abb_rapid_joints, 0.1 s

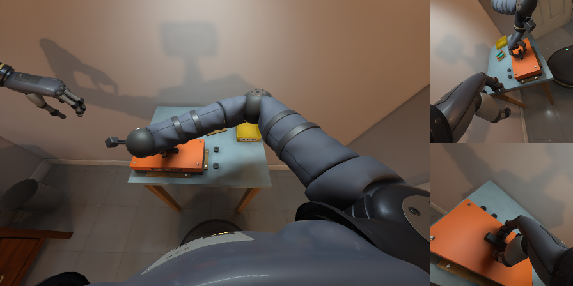R joints 79 0 -95 99 44 -103 113, 461 90 82, 0 0 -100, 96 -27 0, 36, tips 14 22 124, 24 72 125, 6 72 126, -10 40 66, -21 39 60. L joints 93 55 -82 62 123 -91 -75, 576 360 233, 0 0 -100, -7 100 0, 36, tips 15 -21 125, 24 -72 125, 6 -72 126, -10 -40 66, -22 -39 60. Torso joints 703. Base. Head -14 55. Camera 121 -17 564, 56 -14 -82, -24 -97 0
T_ROB_R: MoveAbsJ [78.6,-0.2,-94.8,99.3,44.3,-103.1,112.7], vmax, fine, tool0;
T_ROB_R: g_MoveTo 35.5;
T_ROB_R: Set_thumb [14.4,21.6,124.1];
T_ROB_R: Set_index [23.6,72.1,125.5];
T_ROB_R: Set_middle [6.4,72.1,125.6];
T_ROB_R: Set_ring [-9.7,40.2,66.1];
T_ROB_R: Set_little [-21.0,39.3,59.6];
T_ROB_L: MoveAbsJ [92.9,54.7,-82.2,62.0,122.8,-91.0,-75.1], vmax, fine, tool0;
T_ROB_L: g_MoveTo 36.4;
T_ROB_L: Set_thumb [14.9,-20.7,124.9];
T_ROB_L: Set_index [24.0,-71.8,125.4];
T_ROB_L: Set_middle [6.3,-72.5,125.6];
T_ROB_L: Set_ring [-9.9,-40.3,66.2];
T_ROB_L: Set_little [-21.5,-38.8,59.5];
Set_torso [703.0];
Set_base [0.0,0.0,0.0];
Set_head [-13.9,54.9];

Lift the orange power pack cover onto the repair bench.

T_ROB_R: MoveAbsJ [78.6,-0.3,-94.8,99.3,44.3,-103.1,112.7], vmax, fine, tool0;
T_ROB_R: g_MoveTo 32.0;
T_ROB_R: Set_thumb [15.4,23.6,124.1];
T_ROB_R: Set_index [23.6,69.1,125.5];
T_ROB_R: Set_middle [6.4,69.1,125.6];
T_ROB_R: Set_ring [-9.8,40.5,65.9];
T_ROB_R: Set_little [-21.7,39.3,59.1];
T_ROB_L: g_MoveTo 36.6;
T_ROB_L: Set_thumb [15.1,-20.2,124.9];
T_ROB_L: Set_ring [-9.9,-40.1,65.8];
T_ROB_L: Set_little [-21.3,-38.7,59.6];
